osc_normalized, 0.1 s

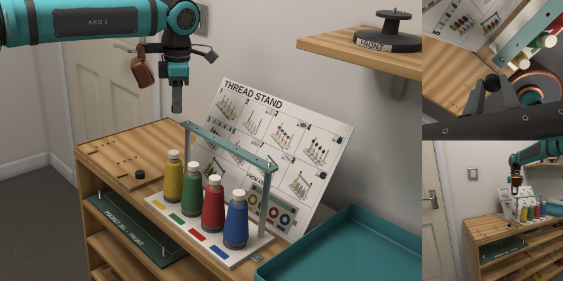R 586 -272 240, 0 0 -100, -76 -64 0, 26. Camera -222 -841 648, 77 44 -46, 52 -86 4

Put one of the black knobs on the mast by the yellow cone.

[0.000, -0.048, -0.017, 0.000, 0.000, 0.000, 0.71]
